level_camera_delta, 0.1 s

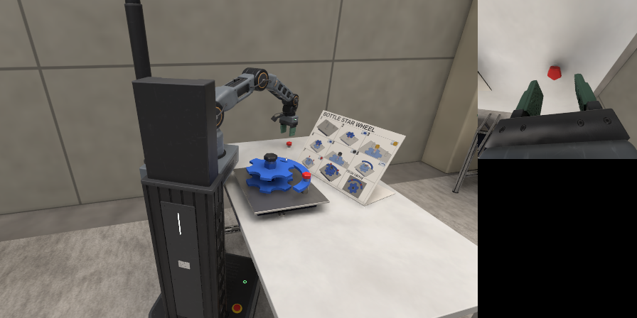R 282 514 1459, 0 100 0, -61 0 79, 56. Base. Camera 607, 0 42 91, 100 0 0

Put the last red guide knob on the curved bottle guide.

R511532502501496499500 B500500500
